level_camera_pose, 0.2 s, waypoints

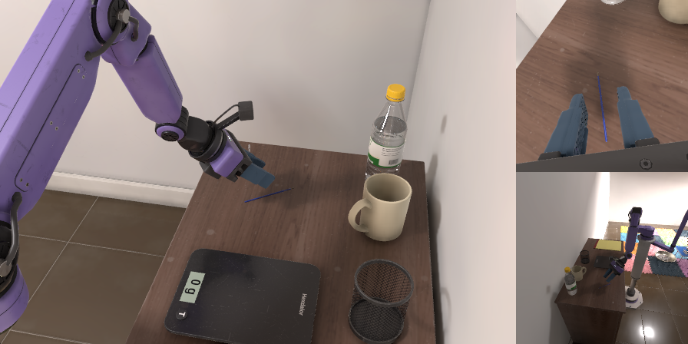R 0 618 771, 65 71 28, 39 0 -92, 34. Camera 687, -1 62 78, 100 1 0
R500655443565571528539500408034

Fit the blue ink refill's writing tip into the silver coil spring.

R501656443565571528539500408018
